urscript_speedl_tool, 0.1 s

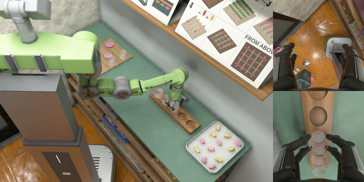R 209 1266 918, 0 100 0, -78 0 -63, 38, tips 19 -27 146, 18 27 146, -18 27 146, -18 -28 146. L -786 1266 1100, 0 100 0, 100 0 -3, 126, tips 18 74 147, 18 -74 147, -18 -74 147, -18 74 147. Base. Camera 1333, -1 78 63, 100 1 0

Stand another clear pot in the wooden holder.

speedl(in_tool([-0.004, -0.001, 0.026, 0.00, 0.00, 0.00]), a=5) # right
rq_move(209) # right
set_thumb([0.000, 0.000, 0.000]) # right
set_index([0.000, 0.000, 0.000]) # right
set_middle([0.000, 0.000, 0.000]) # right
set_ring([0.000, 0.000, 0.000]) # right
speedl(in_tool([0.000, 0.000, 0.000, 0.00, 0.00, 0.00]), a=5) # left
rq_move(0) # left
set_thumb([0.000, 0.000, 0.000]) # left
set_index([0.000, 0.000, 0.000]) # left
set_middle([0.000, 0.000, 0.000]) # left
set_ring([0.000, 0.000, 0.000]) # left
set_base([0.000, 0.000, 0.00])
